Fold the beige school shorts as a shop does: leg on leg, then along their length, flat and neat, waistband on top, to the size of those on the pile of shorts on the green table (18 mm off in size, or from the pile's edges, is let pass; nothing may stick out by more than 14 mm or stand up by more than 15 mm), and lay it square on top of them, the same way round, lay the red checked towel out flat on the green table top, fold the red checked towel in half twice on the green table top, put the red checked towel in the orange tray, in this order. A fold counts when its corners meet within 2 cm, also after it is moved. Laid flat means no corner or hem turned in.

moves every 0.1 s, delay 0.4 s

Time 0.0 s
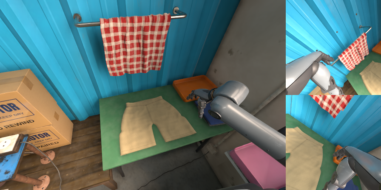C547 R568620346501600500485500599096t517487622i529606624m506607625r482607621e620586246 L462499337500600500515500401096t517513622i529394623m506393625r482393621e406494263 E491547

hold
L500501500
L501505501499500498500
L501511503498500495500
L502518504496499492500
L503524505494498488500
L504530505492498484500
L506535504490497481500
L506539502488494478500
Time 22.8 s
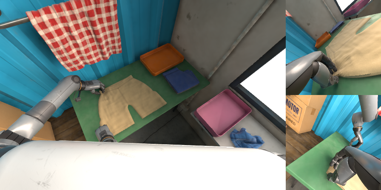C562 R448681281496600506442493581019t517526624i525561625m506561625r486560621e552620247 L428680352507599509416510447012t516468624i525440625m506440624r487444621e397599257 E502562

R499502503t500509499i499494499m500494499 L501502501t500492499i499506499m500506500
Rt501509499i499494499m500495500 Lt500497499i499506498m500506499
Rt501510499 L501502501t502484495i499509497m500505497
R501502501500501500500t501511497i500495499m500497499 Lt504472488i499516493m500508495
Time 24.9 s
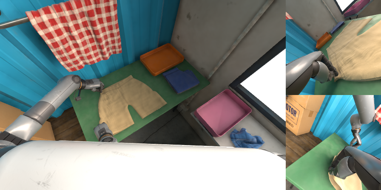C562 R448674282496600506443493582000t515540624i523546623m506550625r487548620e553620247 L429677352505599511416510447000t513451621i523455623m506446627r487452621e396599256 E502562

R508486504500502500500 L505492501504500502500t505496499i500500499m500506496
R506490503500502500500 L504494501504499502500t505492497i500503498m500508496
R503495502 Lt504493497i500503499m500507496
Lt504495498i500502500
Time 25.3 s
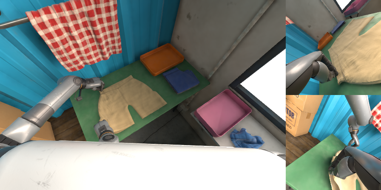C562 R451667283496600506444493582000t515540624i523546623m506550625r487548620e555619248 L430674353502599516416510447000t513452621i523453623m506445627r487451620e395598253 E502562

Lt503500500i500499501m500505498
Lt502505501i500496502m500503499
hold
Lt502504500
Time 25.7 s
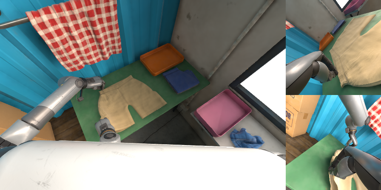C562 R453663285496600506446493584000t515540624i523546623m506550625r487548620e557620248 L431672354499598520416510447000t513452621i524452623m506445627r487449621e394598251 E502562

Lt501502500
Lt501503500i500495501m500501499r500499501
L500500500499500500500t499513502i501486504m500492501r499490502
L500501500498500500500t500527502i502473504m500479501r498482501
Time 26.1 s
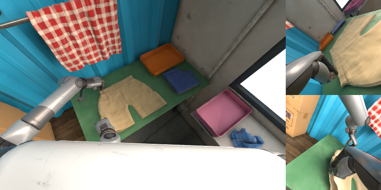C562 R453663285496600506446493584000t515540624i523546623m506550625r487548620e557620248 L432672354499598520416510447000t513454621i524452624m506445627r487449621e394598251 E502562

L499501499498500499500t500532501i503473502m500473499r497472500
L499501499498500499500t502523500i502479499m500479499r498480499
L499502499498501500500t503512500i501485498m500491498r499488499
L499502499497501500500i501495498
L499502499497500499500t502501501
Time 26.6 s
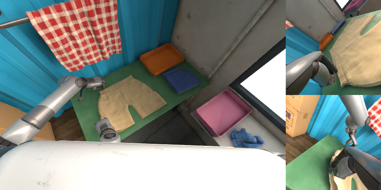C562 R453663285496600506446493584000t515540624i523546623m506550625r487548620e557620248 L431672354499598519416510447012t512466622i525438627m506437627r486439622e394598252 E502562

L499501499497500499500i500502499
L499501499497500500500t501499500
L499502499497500500500
L499502499497500499500m500501499
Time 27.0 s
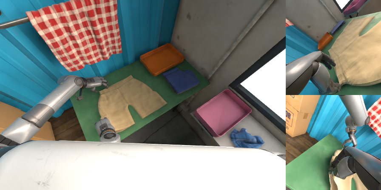C562 R453663285496600506446493584000t515540624i523546623m506550625r487548620e557620248 L431673353500599516415509447055t515489623i527416626m506418626r484419621e394598253 E502562

L499502499497500499500t501499501i500501500
L499502499497500500500
L499502499497500500500
L499501500498500499500
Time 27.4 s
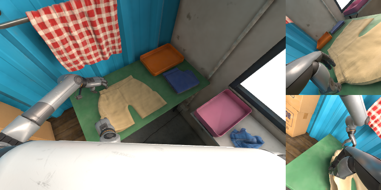C562 R453663285496600506446493584000t515540624i523546623m506550625r487548620e557620248 L431673353501599511416507447054t516488623i527419625m506418625r484419621e394597255 E502562

L500501499498501499500
L500501499498501500500
L499501500498500500500
L499502500
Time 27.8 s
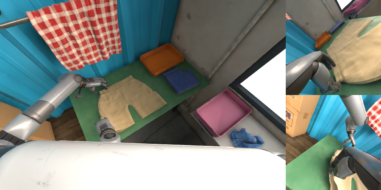C562 R453663285496600506446493584000t515540624i523546623m506550625r487548620e557620248 L430674352502600507416505446052t517488624i527419625m506419624r484419621e395597256 E502562

L500504500
L501506500
L501506500
L500507500
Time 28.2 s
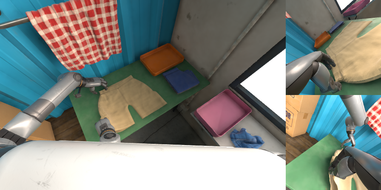C562 R453664285496600506446493584000t515540624i523546623m506550625r487548620e557620248 L430675352503600504415504447052t517487624i527419625m506419624r484419621e395597258 E502562

L500507500
L500506500
L500506500
L500505499
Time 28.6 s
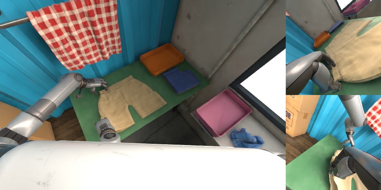C562 R453664285496600506446493584000t515540624i523546623m506550625r487548620e557620248 L430677352503600503415504447052t517487624i527419625m506419624r484419621e396598258 E502562

L500504499
hold
hold
hold
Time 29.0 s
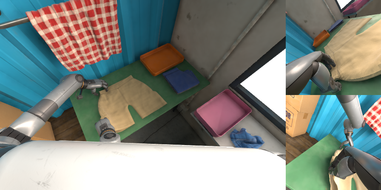C562 R453664285496600506446493584000t515540624i523546623m506550625r487548620e557620248 L430680352503600503415504447052t517487624i527419625m506419624r484419621e397599259 E502562

Lt500500499
Lt500497499i500504499m500504500r500504500
L501503500t500495500i500505500m500505500r500505500
Li500505500r500505500
L501502500i500505500m500505500r500505500
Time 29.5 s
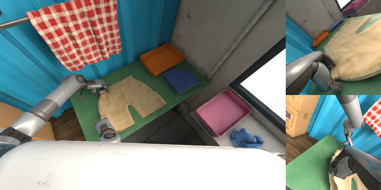C562 R453664285496600506446493584000t515540624i523546623m506550625r487548620e557620248 L430680352503600504415504447052t517487624i527419625m506419624r484419621e397599259 E502562

Lt500495500i500505500m500505500r500505500
L502503501t500495500i500505500m500505500r500505500
Lt500495500i500505500m500505500r500505500
L502503500t500494500i499505500m500505500r500505500
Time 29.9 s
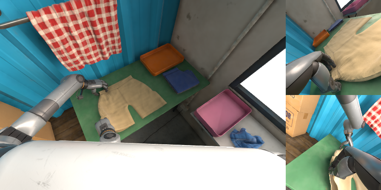C562 R453663285496600506446493584000t515540624i523546623m506550625r487548620e557620248 L430681352502600504415504447046t517486624i526424625m506423624r485424621e397599260 E502562

Li499505500m500505500r500505500
L502503501t501493500i499506500m500505500r500506500
Li499506500m500505500r500506500
L501503500t501493500i499507500m500505500r500506500
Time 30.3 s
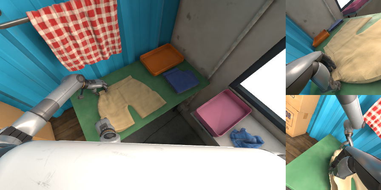C562 R453663285496600506446493584000t515540624i523546623m506550625r487548620e557620248 L430681353502600503415504447039t516485624i526429625m506429624r485430621e398599260 E502562

L501503500t500492499i499507499m500505500r501506500
L501503500t500492499i499508499m500505500r501506500
L501503500t500493499i499508499m500505500r501506500
Lt500494500m500505500r501506500
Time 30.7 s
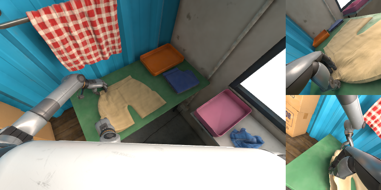C562 R453663285496600506446493584000t515540624i523546623m506550625r487548620e557620248 L431680353503600504415504447030t517481624i525434625m506435625r486437621e398599260 E502562

L499503500t500495500i499507499m500505500r501506500
L499503500t500495500i499507499m500505500r501506499
L500503500t500495500m500505500r500505499
Lt500494500i499506500m500505500
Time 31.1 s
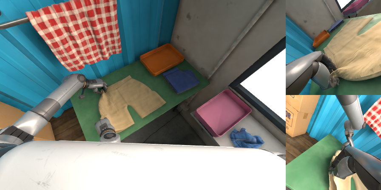C562 R452663285496600506446493584000t515540624i523546623m506550625r487548620e557620248 L432680353503600504415505447016t517473623i525440625m506442625r487444621e398600260 E502562

Lt500494500i499506499m500505500
L499503499t500493500i499506499m500505500
Lt501487496i499508497m500504498
Lt503473491i499514494m500508496
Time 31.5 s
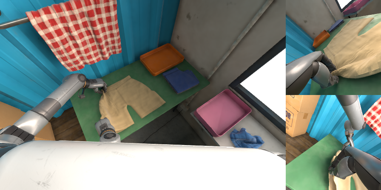C562 R452663285496600506446493584000t515540624i523546623m506550625r487548620e557620248 L432680354503600504415505447006t517469624i524446625m506447625r487451621e398600261 E502562

Lt505463484i498521490m500511494
Lt505463484i498522490m500512494
hold
hold
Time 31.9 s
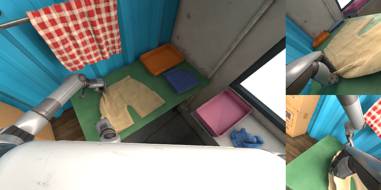C562 R452663285496600506446493584000t515540624i523546623m506550625r487548620e557620248 L432680354503600504415505447003t516468625i524449625m506449625r487452620e398600261 E502562

Lt505463483m500513494
L499503499
L500500498
L501497497500500500500
R500499501500501500500 L501494498501500501500m500513493
R502497501 L502490500502500502500
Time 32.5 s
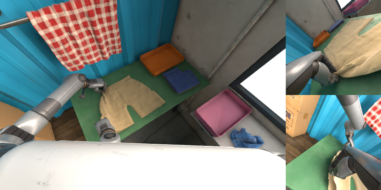C562 R452663285496600506446493584000t515540624i523546623m506550625r487548620e557620248 L432680354503600504415505447001t516467625i524449625m506449626r487452620e398600261 E502562

R504495501500502500500 L504489500503500502500
R505494502500503500500 L505489500505500503500
R506492504500503500500 L505489501505500504500
R507491504500504500500 L507489501505500505500
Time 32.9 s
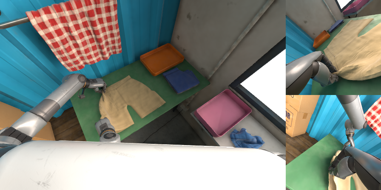C562 R453663285496600506446493584000t515540624i523546623m506550625r487548620e557620248 L433678353502600505415504447001t516467625i524450625m506449626r487452620e398599259 E502562

R508491505500505500500 L508490502506499507500
R509490506500506501500 L509490502506499508500
R510490506499507501500 L510492503505500508500
R511490506499508500500 L509493503504501507500
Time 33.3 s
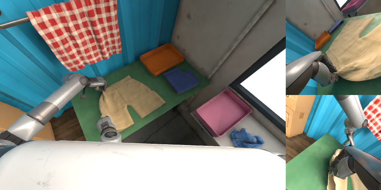C562 R455660286496600506450493586000t515540624i523546623m506550625r487548620e558620247 L435673354497599511415503447001t516467625i524450625m506449626r487452620e396599256 E502562

R512490508500509500500 L508494503503501507500
R513490509500510501500 L507495503502500506500
R513491508500511501500e502501497 L507496503502500506500
R513491508501511501500 L507496503502500506500
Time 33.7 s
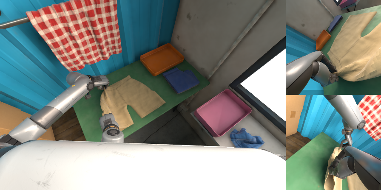C562 R459656289496600505458493591000t515540624i523546624m506550625r487548620e559620245 L438670355485597519415498447001t516467625i524450625m506449626r487452620e396600254 E502562

R514492509501511501500 L507496503501500506500
R514492509501512501500 L507496504501501506500
R514493508501513501500 L507497504501501506500
R515493509501513502500 L507497504501500506500
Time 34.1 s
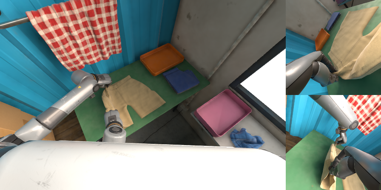C562 R465651292495600506473493596000t515540624i523546624m506550625r487548620e560620243 L441667356476594523416492447001t516467625i524450625m506449626r487452620e399602254 E502562

R515494509501513502500 L507498504500500506500
R516495509501513502500 L508498504500501505500
R516495510501514503500 L507497504500501505500
R516496509502514503500 L507498504499500505500
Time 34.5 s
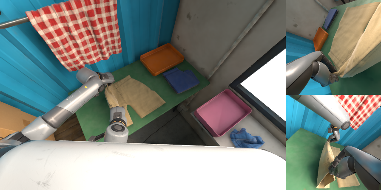C562 R471648296494599509492491599000t515541624i523547624m506550625r487548620e560620240 L444665358468592524416485448000t516467625i524450625m506449626r487452620e401603256 E502562

R516496510502514503500 L508498505498500505500
R516497510501515503500 L508498505498500505500
R516497510501515504500e499499496 L508498505498500505500
R516497509502515504500e501499496 L507499504497500504500
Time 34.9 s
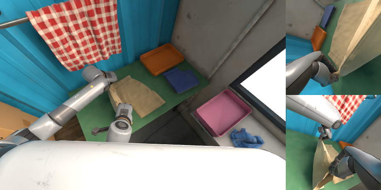C562 R478645300492599512513489599000t515541624i523547624m506550625r487548620e560620237 L447664360461589524417478448000t516467625i524450625m506449626r487452620e404604259 E502562

R517498510502515504500e499500495 L508499505497500504500
R514499509501513504500 L507500504498500504500
R508499505501508502500 L504499502
hold
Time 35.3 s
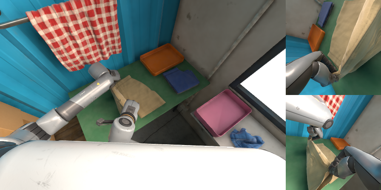C562 R485644305490598516535488593000t515541624i523547624m506550625r487548620e559620234 L450664362454586522419470449000t516467625i524450625m506449626r487452620e407605265 E502562

R500500499500500500500
Rm500488494
hold
hold
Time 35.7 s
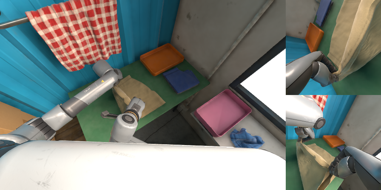C562 R490644308488597520550489586000t515541624i523547624m506550625r487548620e558620232 L452663363451585519421466450000t516467625i524450625m506449626r487452620e410605269 E502562

hold
R505500503500506502500 L501501501498500502500
R510500506501512504500 L502501501497500503500
R513501508501515505500 L505500502498500504500
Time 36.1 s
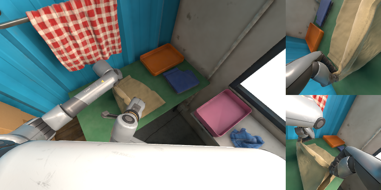C562 R490644308488597520549489586000t515541624i523547624m506550625r487548620e559620232 L452663363451585519421466450000t516467625i524450625m506449626r487452620e410605269 E502562

R515502508501515506500 L507500504498501504500
R515502508501515506500 L507500505498500504500
R515501509501515506500 L507501504498500504500
R515502509501514506500 L507502504497500503500
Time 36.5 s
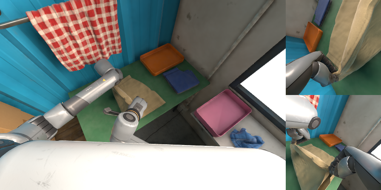C562 R493644310486597522559490580000t515541624i523547624m506550625r487548620e558620231 L452664363448584517422462451000t516467625i524450625m506449626r487452620e411605270 E502562

R515503509501514506500e498500498 L506501505498500503500
R515504509501514506500 L506501504498500503500
R515504508501514506500 L507501504498500503500
R515505508501514507500 L507502503498500503500
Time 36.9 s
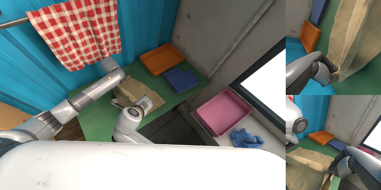C562 R499645313483595527577496564000t515542624i523547624m506550626r487548620e555620228 L455664365444581515424456452000t516467625i524450625m506449626r487452620e415605275 E502562

R514505508500513507500 L506502504498500503500
R514505508500513507500 L506503503498500503500
R514506508500513507500 L506503504499501503500
R513507507500512507500 L506503503499501502500
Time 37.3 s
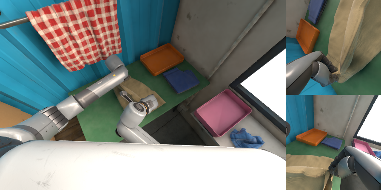C562 R506646317480592533589503546000t515542624i523547624m506550626r487548620e553620226 L458665367440579512426451454000t516467625i524450625m506449626r487452620e419604279 E502562

R512507507500512507500e502501504 L506502503499500502500
R512507507500512507500e508502508 L505503503499500502500
R513507507500511507500e506501505 L506504503499500502500
R512509506500511507500e505501504 L505503504499500501500
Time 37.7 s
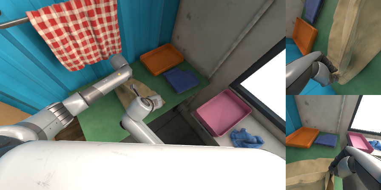C562 R512649321476590537595513528000t515542623i524547624m506550626r487548620e550619225 L461666369436577510428447455000t516467625i524450625m506449626r487452620e423604283 E502562

R511509506500511507500e507501506 L505503503499500501500
R511508506500510507500e504501504 L505504502
R510509506500509507500 L504504502
R509510505500509507500 L504504502
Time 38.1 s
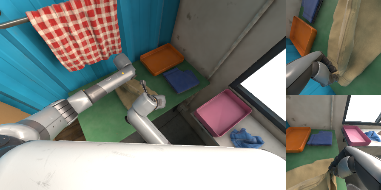C562 R517652324473587542596524511000t515543623i524547624m506550626r487548620e551619227 L463667370434575509430444456000t516466625i524450625m506449626r487452620e427603285 E502562

R509509505499509507500 L504504502
R509509505499508506500 L503504502
R508510504500507505500 L503504502
R505506502500504503500
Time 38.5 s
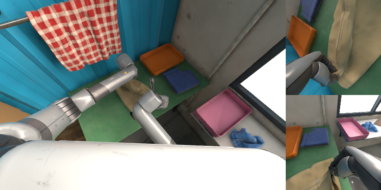C562 R521656327471584547594534497000t514543623i524547624m506550626r487548620e553620228 L465669371434574508430443456000t516466625i524450625m506450626r487452620e430603287 E502562

hold
L500500500
R500500500
hold
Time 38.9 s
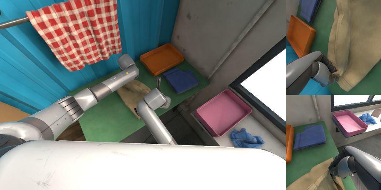C562 R525660329469581549589542486000t514543623i524547624m506550626r487548620e551619227 L466671372434574508430443456000t516466625i524450625m506450626r487452620e432602288 E502562

hold
hold
R503502501500501501500 L501500501
R505505503500502502500 L503501502
R506507504500503503500e505500503 L504502503
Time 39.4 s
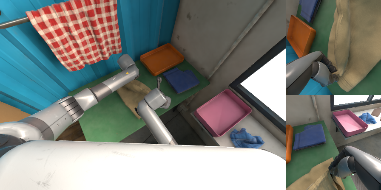C562 R525661329469581549589543486000t514543623i524547624m506550626r487548620e551619227 L466671372434575508430443456000t516466625i524450625m506450626r487452620e432602288 E502562

R507508504500504503500e510501505 L504502504
R508510504500504503500e512501506 L503503504
R508511504499503504500e508501505 L504504504
R507512504499504504500e503501502 L504504504
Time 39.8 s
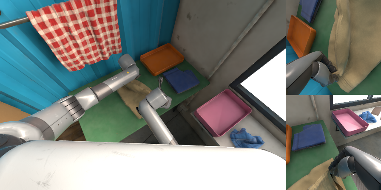C562 R526662330469581550588544484000t514543623i524547624m506550626r487548620e551620228 L467671373434575508430443456000t516466625i524450625m506450626r487452620e433602289 E502562

R506512504500504503500 L503504504
R506512504500504503500 L502504503
R506512503500504504500 L503504503
R505512502500503504500 L503504503
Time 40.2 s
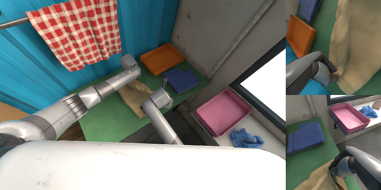C562 R530667332467579551585549479000t514543623i524547624m506550626r487548620e555620230 L469673375434575508430443456000t516466625i524450625m506450626r487452620e436602290 E502562

R504512502500503503500 L502504503
R503510501499503502500 L501504502
R502508501499503502500 L501504502
R501505501
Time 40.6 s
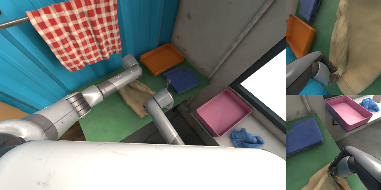C562 R532672334466577553580553474000t514543623i523547624m506550626r487548620e555620230 L470674376434575508430443456000t516466625i524450625m506449626r487452620e439601292 E502562

hold
hold
R501499499
hold
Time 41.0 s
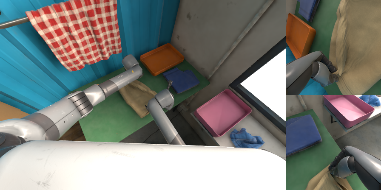C562 R533676335466577554577556470000t514543623i523547624m506550626r487548620e554620231 L471676377434575508430443456000t516466625i524450625m506449626r487452620e441600293 E502562

hold
R501501500 L501500501
L503501503
hold
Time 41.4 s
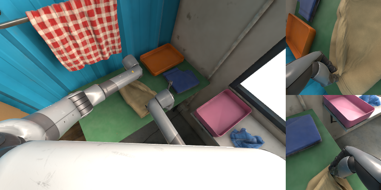C562 R534676335466577554577556470000t514543623i523547624m506550626r487548620e554620231 L471676377434575508430443456000t516466625i524450625m506449626r487452620e441600293 E502562

hold
hold
L500500500
hold
